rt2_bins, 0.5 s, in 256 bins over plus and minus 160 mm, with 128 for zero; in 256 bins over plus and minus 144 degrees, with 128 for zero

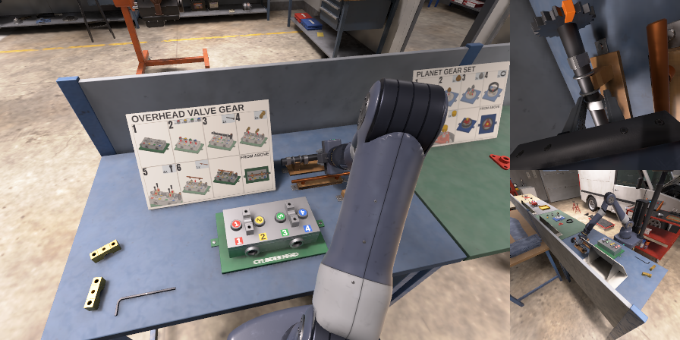R 623 -229 49, 74 0 -67, -67 1 -74, 31. Base. Head -11 46. Camera 20 137 666, 68 -14 -72, -20 -98 0

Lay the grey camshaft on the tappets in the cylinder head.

0 128 127 150 128 128 128 255 128 128 128 128 128
